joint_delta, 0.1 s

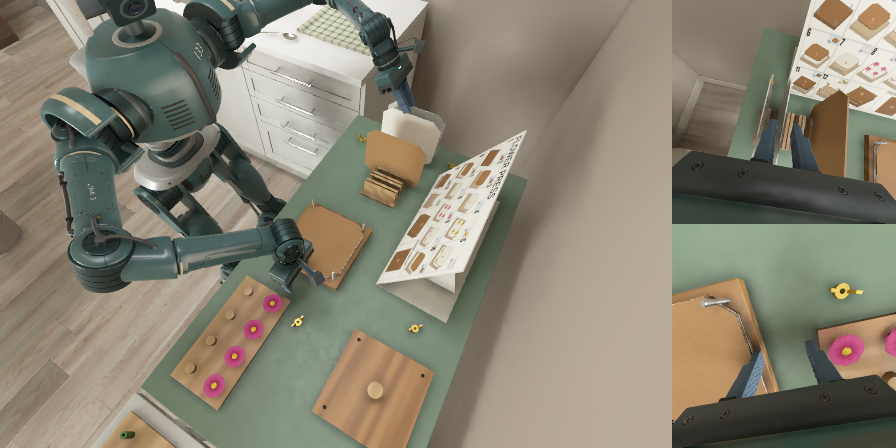R joints 95 39 -114 92 -87 68 -125, 490 -201 876, 0 0 -100, -5 -100 0, 58. L joints 100 65 -95 105 73 -65 41, 559 319 1050, 57 -3 -82, -6 -100 0, 20. Torso joints 405. Base. Camera 739 -449 1680, -25 46 -85, 89 46 -1

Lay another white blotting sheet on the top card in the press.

R500500500499501500499500 L511490472489500519504500 B500500500
